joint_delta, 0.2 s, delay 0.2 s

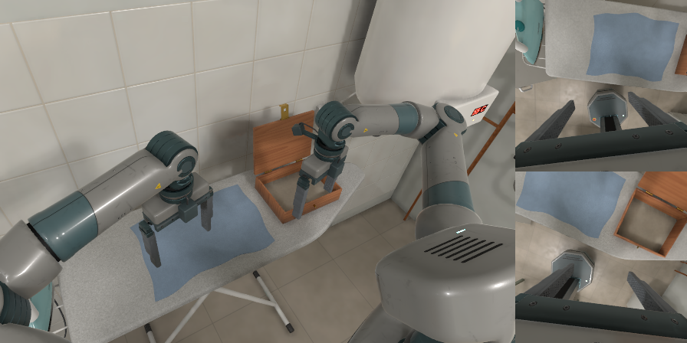R joints 96 67 -77 135 -74 102 -110, 408 -328 1128, 0 0 -100, 0 -100 0, 128. L joints 102 19 -84 106 -77 96 -92, 523 16 1152, 0 0 -100, 0 -100 0, 128. Torso joints 768. Base. Camera 126 262 1827, 46 -55 -70, -72 -69 8

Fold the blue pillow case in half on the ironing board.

R505508504513507500506500 L505499503514504500515500 B551519447
